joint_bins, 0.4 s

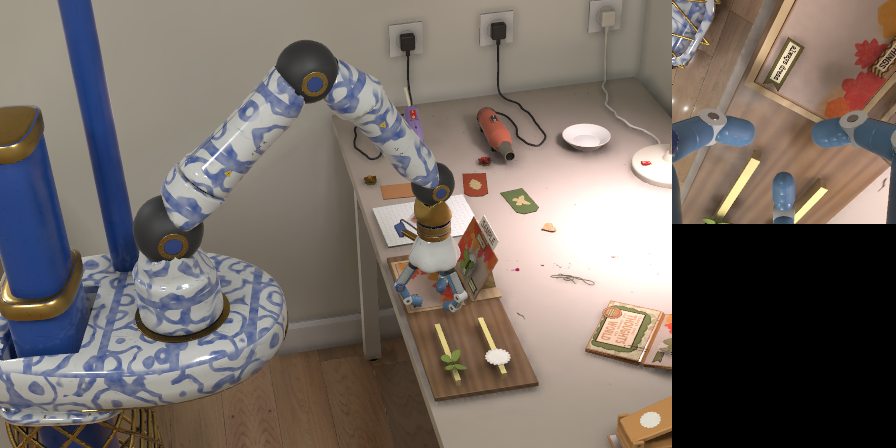R joints -16 41 2 107 -3 32 11, 493 137 46, 1 0 -100, 99 16 1, 46, tips 0 -32 133, 26 15 133, -27 15 133. Torso joints 498. Base. Camera 400 -1490 1292, -4 84 -55, 100 1 -6

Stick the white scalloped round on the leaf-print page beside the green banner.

166 137 132 104 127 145 90 87 128 128 128 128 128 128 128 128 128 128 128 128 128
